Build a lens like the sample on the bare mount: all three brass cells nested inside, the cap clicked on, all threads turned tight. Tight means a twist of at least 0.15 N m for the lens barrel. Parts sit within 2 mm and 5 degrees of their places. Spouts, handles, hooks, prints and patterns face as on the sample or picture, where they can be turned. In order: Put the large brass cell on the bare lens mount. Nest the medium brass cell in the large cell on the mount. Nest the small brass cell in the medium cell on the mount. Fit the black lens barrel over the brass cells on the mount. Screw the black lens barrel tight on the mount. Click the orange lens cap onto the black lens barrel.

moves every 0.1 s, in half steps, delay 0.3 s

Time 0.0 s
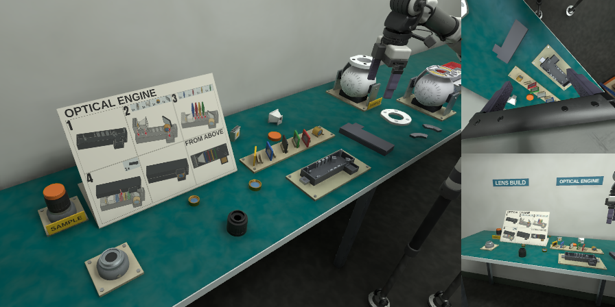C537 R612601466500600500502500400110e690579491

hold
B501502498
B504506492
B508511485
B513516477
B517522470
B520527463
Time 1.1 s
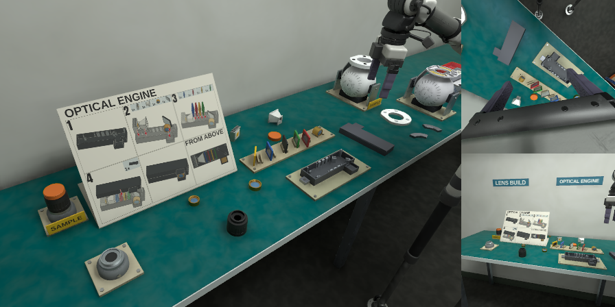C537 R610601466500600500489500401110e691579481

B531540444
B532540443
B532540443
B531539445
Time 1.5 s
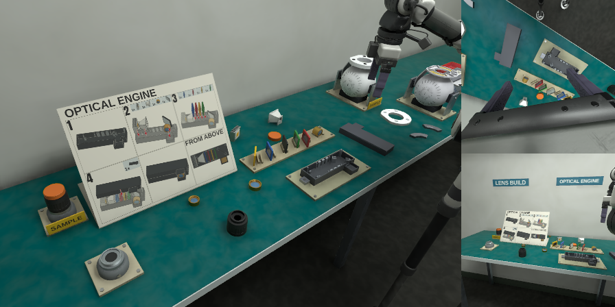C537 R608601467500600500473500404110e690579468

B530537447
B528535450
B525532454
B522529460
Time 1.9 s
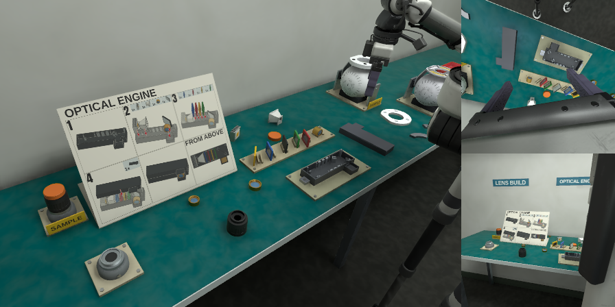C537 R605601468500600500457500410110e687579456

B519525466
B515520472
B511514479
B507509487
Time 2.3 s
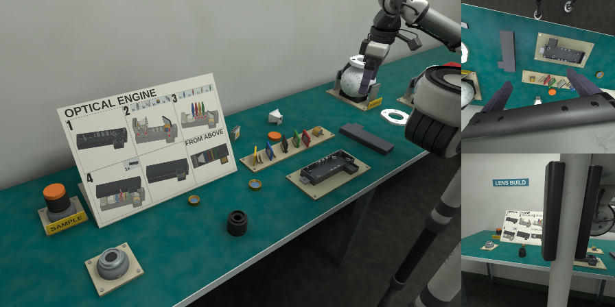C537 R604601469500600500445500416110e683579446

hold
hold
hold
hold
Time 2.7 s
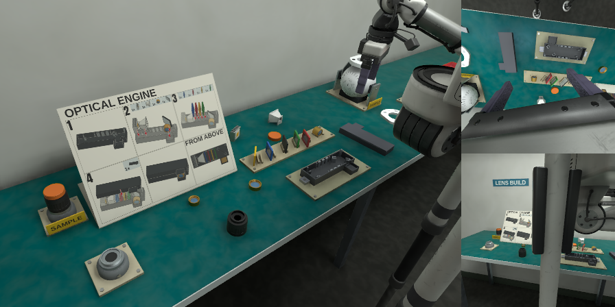C537 R603601470500600500443500418110e681579444

hold
R487508493500502500460e502480495
R473516485500504500460e501456490
R459526477500506500460e495440491
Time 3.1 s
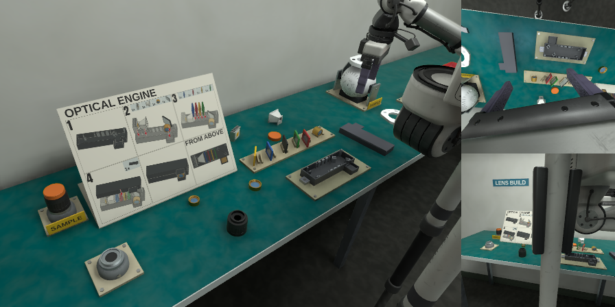C537 R603601470500600500443500418110e682579444

R448534469500506500500e484444504
R435542463500506500500
R426546459501506502460
R424548458501506502470
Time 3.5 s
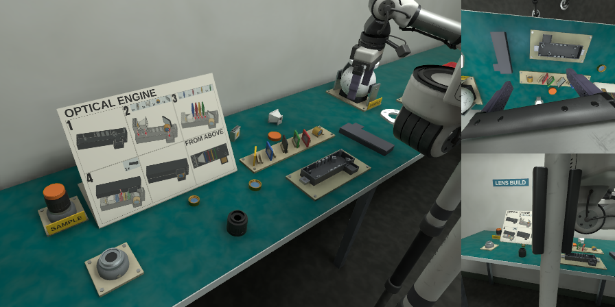C537 R595606465500600500440500420095e680568443

R423548456500506500500
R423548456500506500500
R423550456499508503500e418500567
R421550457499508503500e409506567
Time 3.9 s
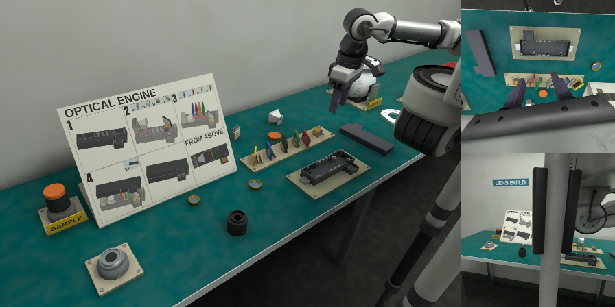C537 R579616456501600500436501423050e668564456

R423548456501506502500
R423548456501506502500
R423548456500506500500
R423548456498506501500
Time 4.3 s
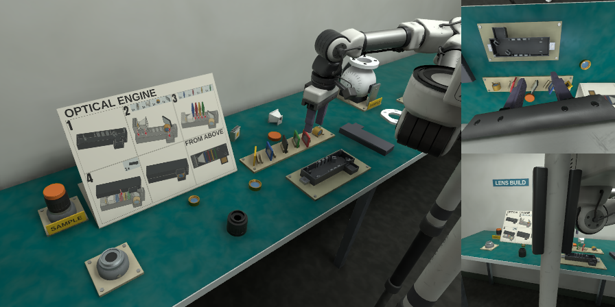C537 R562627446500600500432500427050e648563470

R423548456499506503500
R423548456501506502500
R424548458501506502500
R430550461498506501500
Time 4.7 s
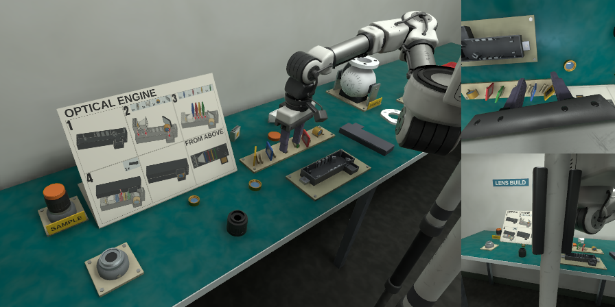C537 R545638436500600500429500430050e623564480

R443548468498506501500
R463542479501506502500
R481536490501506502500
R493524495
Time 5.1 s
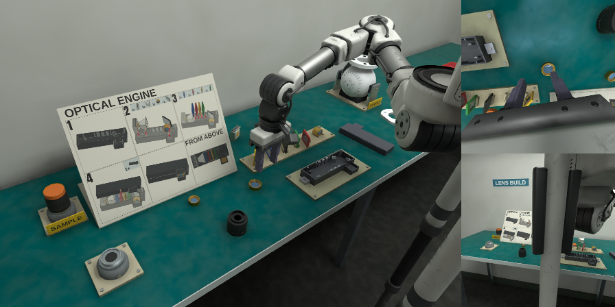C537 R530649428501600500425500434050e599570482

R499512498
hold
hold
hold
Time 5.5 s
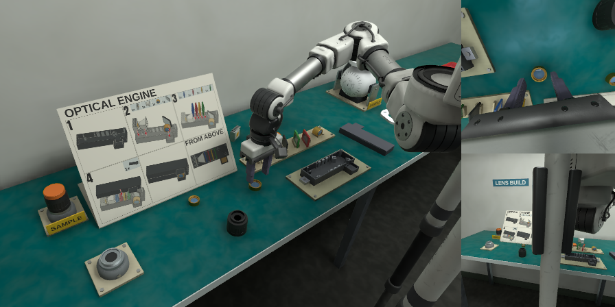C537 R527655427500600500424500436050e595573482

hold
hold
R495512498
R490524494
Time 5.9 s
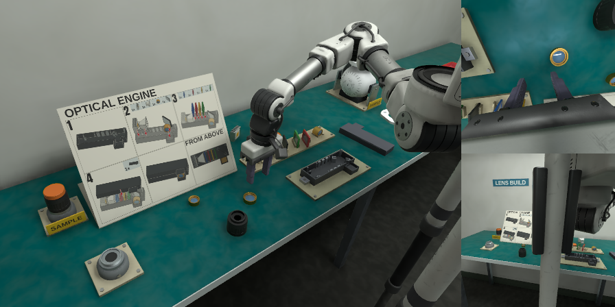C537 R528655427500600500424500436050e595573482

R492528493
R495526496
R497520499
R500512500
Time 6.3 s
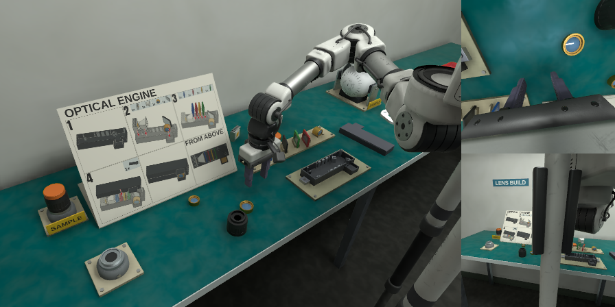C537 R526660426500600500424500435050e592575482

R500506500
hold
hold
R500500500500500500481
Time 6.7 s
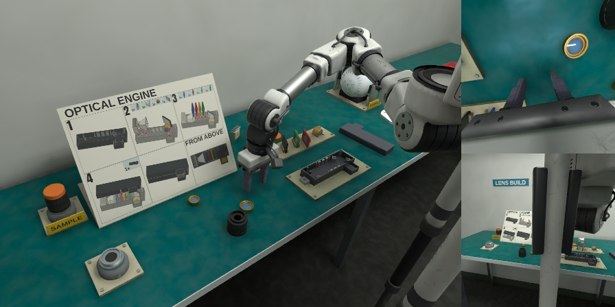C537 R526662426500600500424500435050e591577482

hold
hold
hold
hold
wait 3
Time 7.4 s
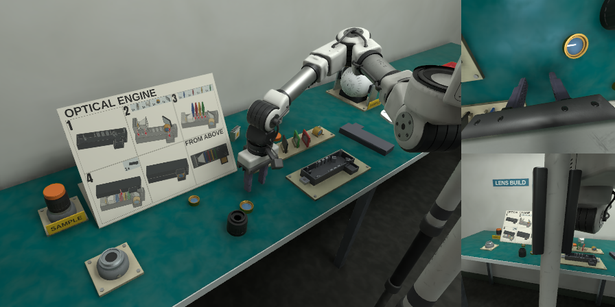C537 R526662426500600500424500435031e591577482

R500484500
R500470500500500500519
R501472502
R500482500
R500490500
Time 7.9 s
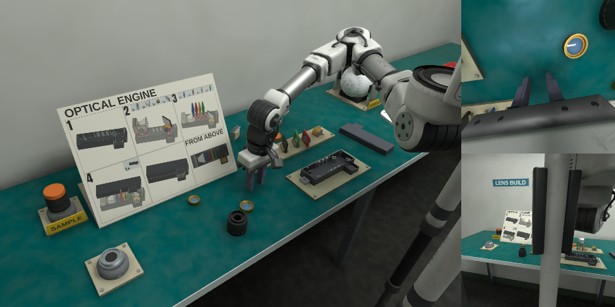C537 R526660426500600500424500435031e592575482

hold
hold
hold
hold
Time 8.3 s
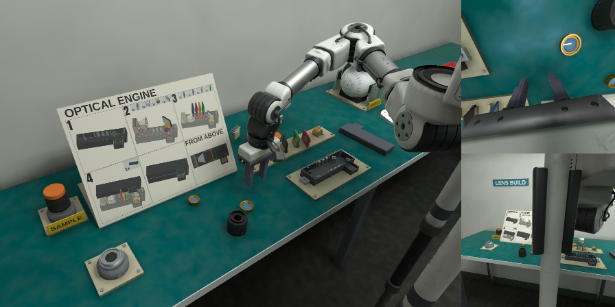C537 R526656426500600500424500436050e593573482

hold
R497498486500506500500
R491498471500512500500
R486496455500516500500
R482494444500520500500e442512487
R479496434500520500500e434514484
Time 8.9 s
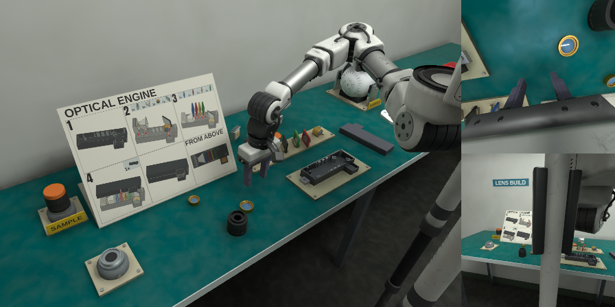C537 R525656423500600500421500439050e590573481

R479500434500518500500e431508479
R483506450500518500500
R491514471500516500500
R495514487
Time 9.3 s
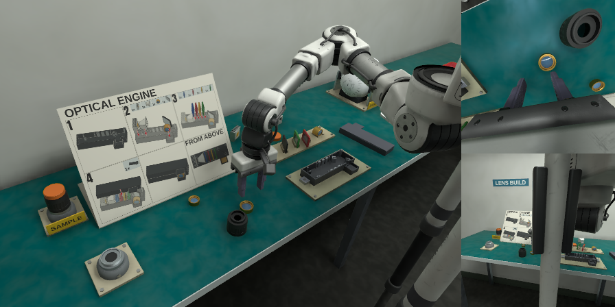C537 R521655409500600500413500451050e576575478

R500508496498502501500
R500504500
hold
hold
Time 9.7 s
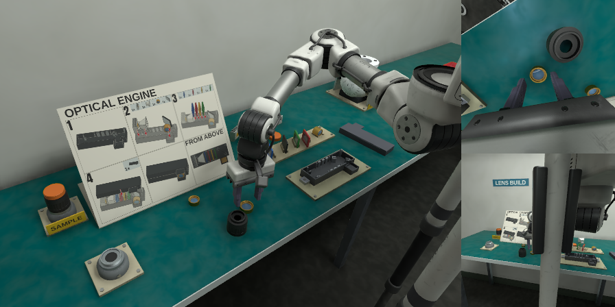C537 R519657405500600500409500457050e571577476

hold
R500512500
R500524500
R500522500
R500514500
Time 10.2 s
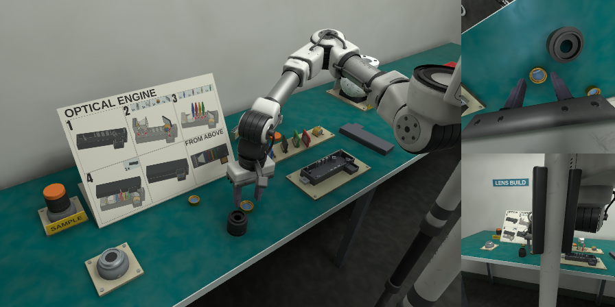C537 R519658405500600500410500457050e571578476

R500508500
hold
R500500500
R500498500500500500481
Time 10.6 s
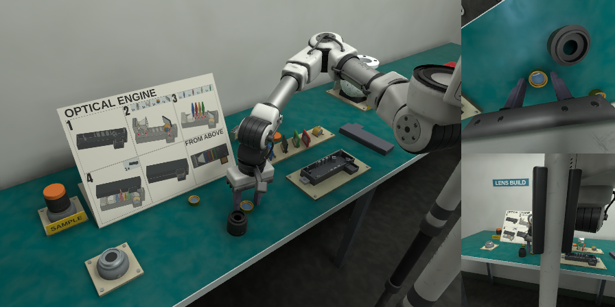C537 R519662405500600500410500457050e571580476

hold
R500500500
hold
hold
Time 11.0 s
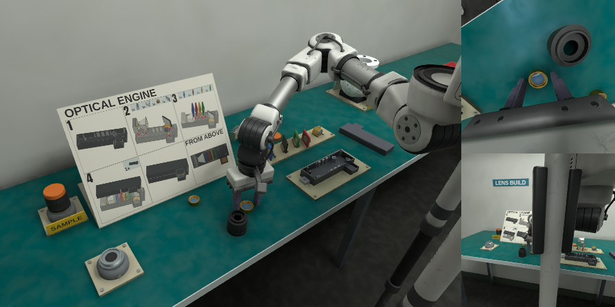C537 R519662405500600500410500457050e571580476

hold
hold
R500500500500500500495
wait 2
R500488500
R500470500500502500500
R499448498
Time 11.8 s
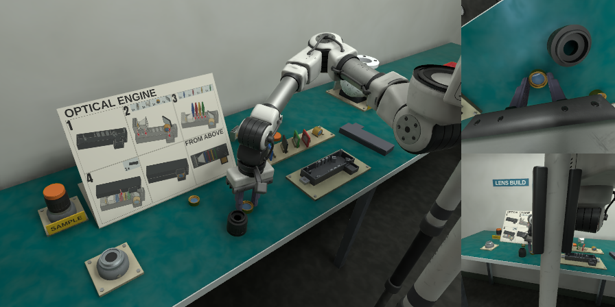C537 R519662405500600500410500457036e571580476

R493434495500504500500
R471430482
R449436467500504500500
R429460455
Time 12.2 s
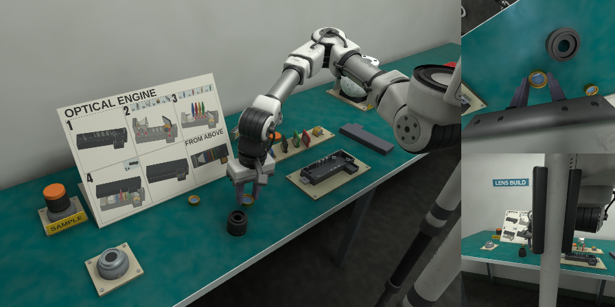C537 R519652405500600500409499459036e572574476

R418484448500504500500
R414498445
R411502444500504500500
R411502444
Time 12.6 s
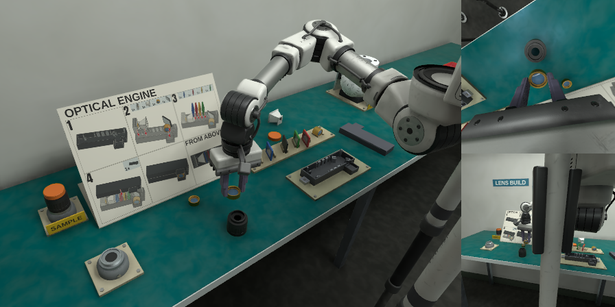C537 R504643396500600500408500462036e558570468

R413500443499502503500
R412500446499504503500
R412502446
R412502446500504500500
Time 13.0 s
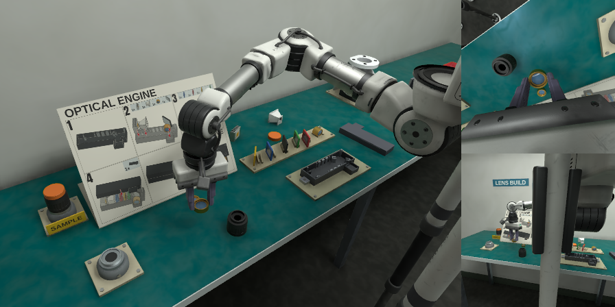C537 R485643384501600500407501464036e541572454

R412502446
R411500444499502503500
R412502446499504503500
R420504451
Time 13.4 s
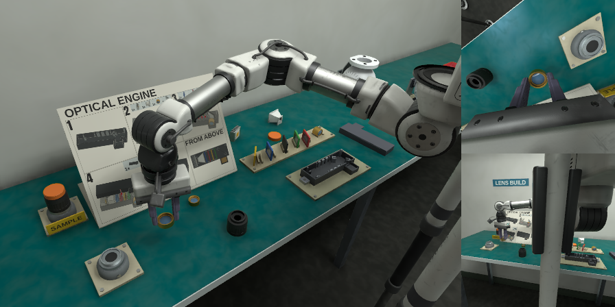C537 R466643372501600500406501466036e528575436

R428508458501502502500
R446514469501504502500
R467520482
R484516493
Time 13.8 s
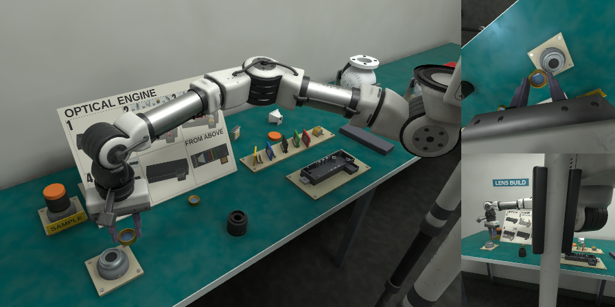C537 R449644361501600500405501468036e520579416

R495510498
hold
hold
hold
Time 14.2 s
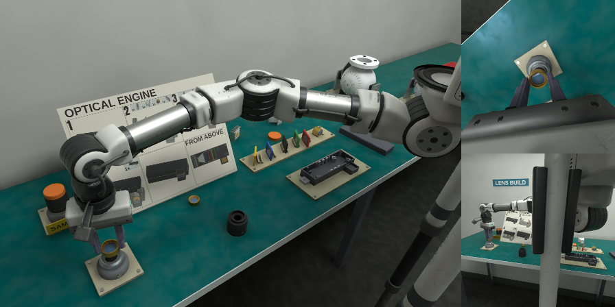C537 R444647359500600500405500470036e518581410

R497510499
R495518496
R495516496
R499510498
R500508500
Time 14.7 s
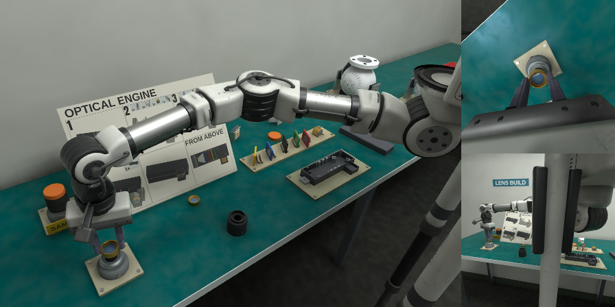C537 R444649359500600500405500470036e518583409

R501508502
R500508500
R498510501
hold
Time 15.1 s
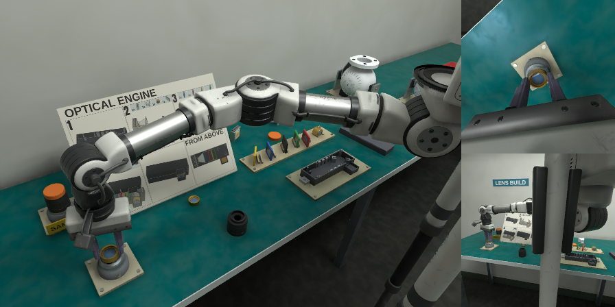C537 R443651358500600500405500470036e518584408

hold
R500500500
hold
hold
hold
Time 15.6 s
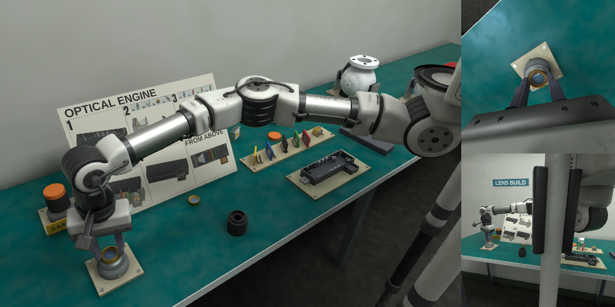C537 R443652358500600500405500470036e518584408

R500500500500500500511
hold
hold
hold
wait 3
